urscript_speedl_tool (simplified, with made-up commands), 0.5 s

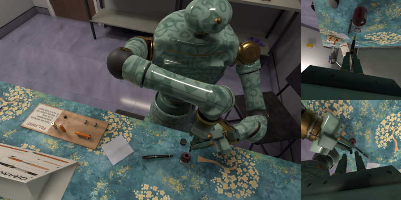R 182 572 287, 0 100 0, -54 0 -84, 24. L 186 648 287, -88 46 -9, 10 -1 -99, 8. Base. Camera 1563, 2 79 61, 100 -3 0

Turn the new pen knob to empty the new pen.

right: speedl(in_tool([-0.009, 0.012, 0.010, 0.00, 0.00, 0.00]), a=5)
right: rq_move(199)
left: speedl(in_tool([0.000, 0.001, 0.013, 0.00, 0.02, 0.01]), a=5)
left: rq_move(240)
set_base([0.000, 0.000, 0.000])
